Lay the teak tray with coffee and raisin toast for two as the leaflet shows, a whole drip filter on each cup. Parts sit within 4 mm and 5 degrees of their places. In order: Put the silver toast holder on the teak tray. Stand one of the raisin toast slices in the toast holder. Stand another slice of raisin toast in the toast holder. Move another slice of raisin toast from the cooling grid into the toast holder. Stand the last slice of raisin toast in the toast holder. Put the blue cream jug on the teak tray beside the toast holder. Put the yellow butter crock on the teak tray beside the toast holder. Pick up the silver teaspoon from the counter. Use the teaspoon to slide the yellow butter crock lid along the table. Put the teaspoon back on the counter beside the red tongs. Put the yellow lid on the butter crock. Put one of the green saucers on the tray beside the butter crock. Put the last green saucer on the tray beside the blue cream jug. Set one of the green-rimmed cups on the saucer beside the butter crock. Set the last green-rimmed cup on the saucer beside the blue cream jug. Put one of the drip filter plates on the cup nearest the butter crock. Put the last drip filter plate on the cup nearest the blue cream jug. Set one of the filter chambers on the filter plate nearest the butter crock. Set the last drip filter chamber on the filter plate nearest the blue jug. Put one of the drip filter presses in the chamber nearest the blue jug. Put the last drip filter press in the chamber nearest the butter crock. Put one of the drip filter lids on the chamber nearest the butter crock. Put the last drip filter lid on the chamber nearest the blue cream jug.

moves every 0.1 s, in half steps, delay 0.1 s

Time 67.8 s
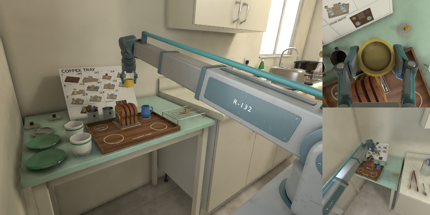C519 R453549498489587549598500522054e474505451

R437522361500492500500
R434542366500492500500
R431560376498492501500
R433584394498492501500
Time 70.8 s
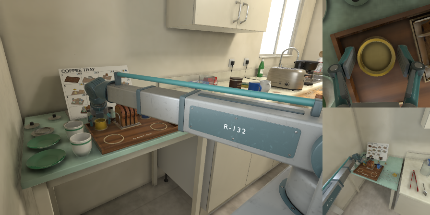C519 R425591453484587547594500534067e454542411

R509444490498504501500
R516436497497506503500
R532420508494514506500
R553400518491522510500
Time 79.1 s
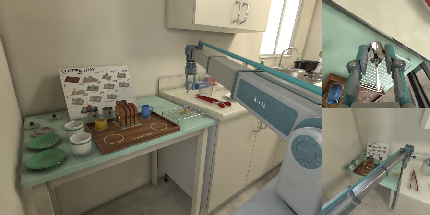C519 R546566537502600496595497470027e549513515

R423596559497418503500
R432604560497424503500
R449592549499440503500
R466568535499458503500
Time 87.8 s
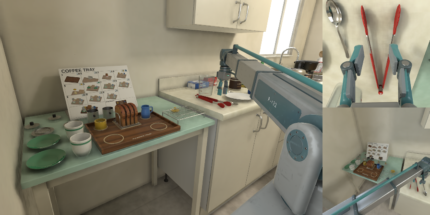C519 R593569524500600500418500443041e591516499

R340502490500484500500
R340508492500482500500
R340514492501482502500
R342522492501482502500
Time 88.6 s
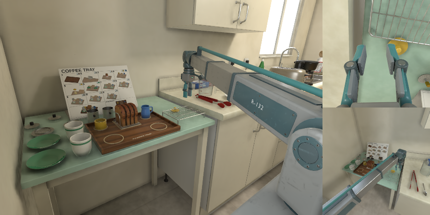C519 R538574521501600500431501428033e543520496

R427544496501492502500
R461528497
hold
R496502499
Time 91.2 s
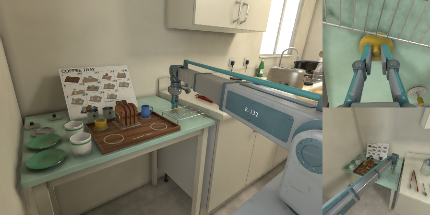C519 R522593520500600500435500424014e529537496

R406422499499458498500
R387412485500446500500
R379414468500436500500
R376420454500428500500
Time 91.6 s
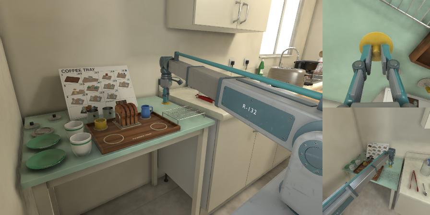C519 R508581520500600500454500411014e516526496

R376428444498424501500
R378434437498420501500
R381442432498418501500
R383450426500416500500
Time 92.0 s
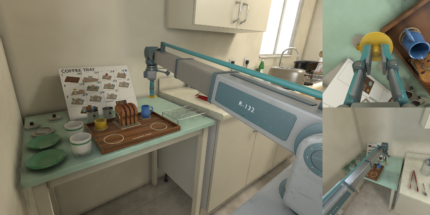C519 R484567510500600500503500400014e497515489

R384456424500416500500
R387464419500416500500
R388468416498416501500
R391478411498416501500
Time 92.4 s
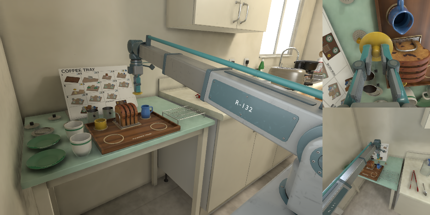C519 R464559496501600501552500414014e479508477

R391486407498416501500
R391500400500418500500
R393512393500420500500
R400532389500422500500
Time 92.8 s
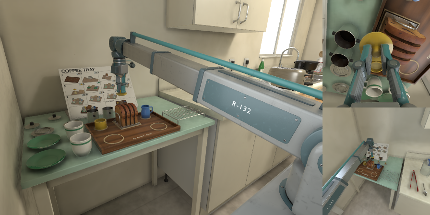C519 R444557480501600500587500450014e462505463

R409550390498428501500
R426572397498436501500
R444584405498444501500
R463578426498458501500
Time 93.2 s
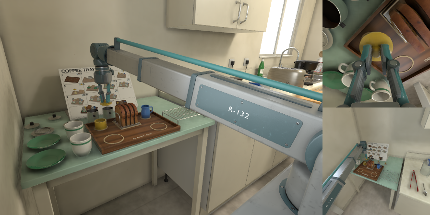C519 R429567461501600500600499490014e447512446

R478560448500472500500
R488534472501484502500
hold
R499504496
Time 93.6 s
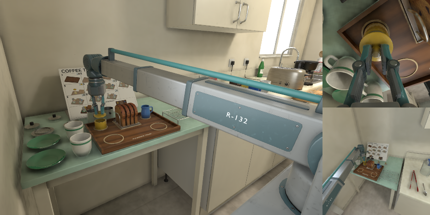C519 R425577453500600500600500507014e443522436

hold
hold
hold
R500514500
R501530497
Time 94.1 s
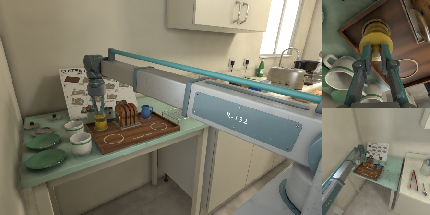C519 R425577452500600500600500508014e444523436

R501536497
R499532498
R500518500
hold
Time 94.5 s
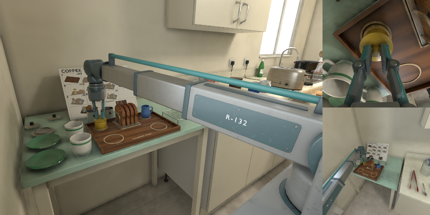C519 R425582452500600500600500508014e444527435

hold
hold
R500500500500500500515
hold
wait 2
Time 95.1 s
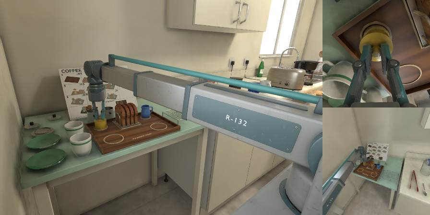C519 R425583452500600500600500508017e444528435

hold
hold
R500490500
R500472500
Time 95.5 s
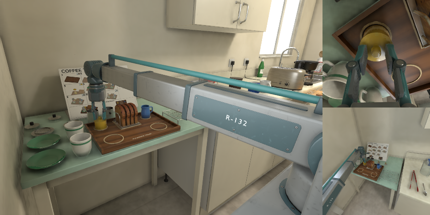C519 R425583452500600500600500508030e444528435

R490450495495492504500
R471430489489480512500
R445420483482464521500
R422418476474448528500
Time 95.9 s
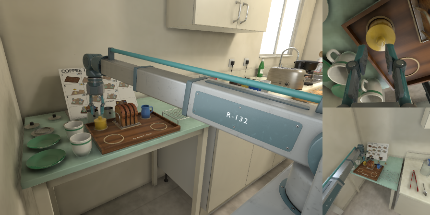C519 R422574451496600497599504515030e443522436

R407432471467436533500
R400450467464432536500
R401476467463432539500
R404500468461432539500
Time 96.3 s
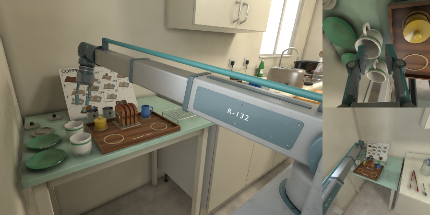C519 R406563446483595474584528546030e436513443

R411528470459434542484
R421554473458436542500
R433582477456442545500
R447606481455446547500
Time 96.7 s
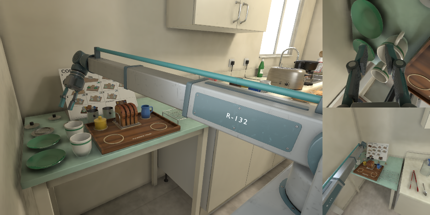C519 R393566441477582448556555562029e424522454

R461610486458456542500
R473594490467468533500
R485562495478482522500
R494530496
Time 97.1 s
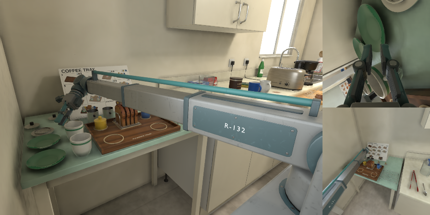C519 R384585438478559422519581556014e416548465

hold
R500502500
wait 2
R496512489
R493522475
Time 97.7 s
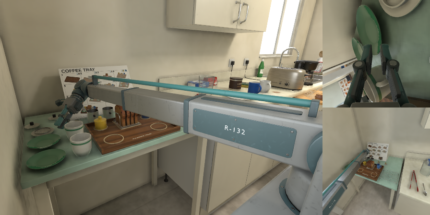C519 R384588438477556420515583554014e415554467

R492530465
R491530463
R493526468
R494518477
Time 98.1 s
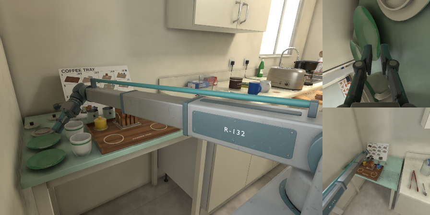C519 R383591434477556420516583554014e415558462

R495510487
hold
hold
R500500500500498500486
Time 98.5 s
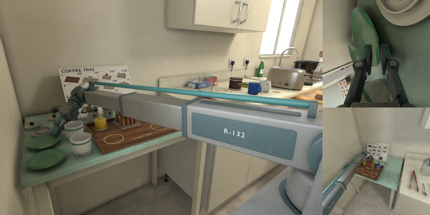C519 R382594430477556420516583554014e414560459

hold
hold
hold
hold
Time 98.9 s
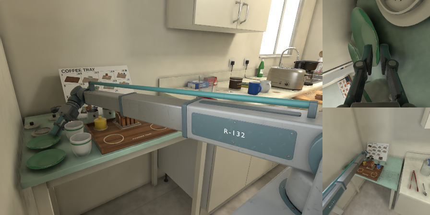C519 R382594430478556420515583554008e413560459

hold
hold
hold
R500488500
R501472502
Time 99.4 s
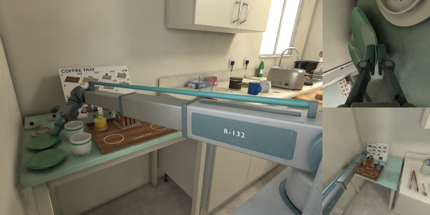C519 R382594430478556420515583554003e413560459

R500444506
R503416514
R510388522
R520370527
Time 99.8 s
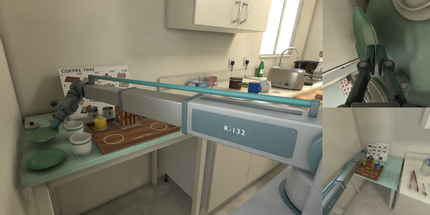C519 R382584432478556420515583554003e414553460

R542364528498504501500
R564370526498508501500
R593390525498516501500
R617414519500522500500
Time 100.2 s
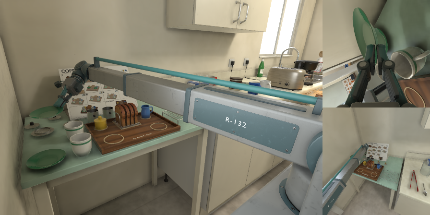C519 R390561436475556421517583554003e420533464

R634444513500530500500
R642470507500534500500
R647498502498538501500
R645522498498540501500
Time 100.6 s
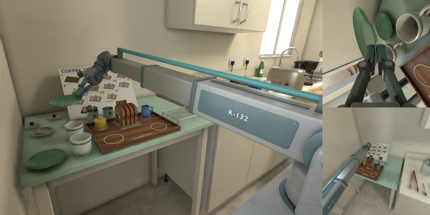C519 R413552439461556427526583550003e447522462

R642544493498540501500
R636560489499540498500
R626578485499538498500
R617590482500536500500
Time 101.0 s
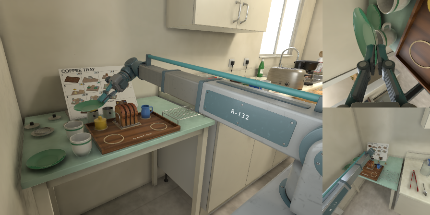C519 R435558438446556436536583542003e480528454

R603600479500532500500
R590600479502528499500
R567586481501520497500
R549564487502514499500
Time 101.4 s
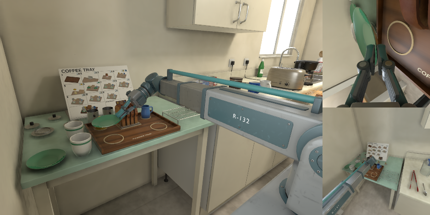C519 R455577434434556450545583533003e504543442

R527536493500508500500
hold
hold
hold
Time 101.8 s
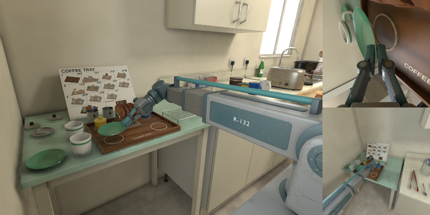C519 R460583432432556453546583531003e511550437

hold
R500520500
R501540502
R501548502
R501540502
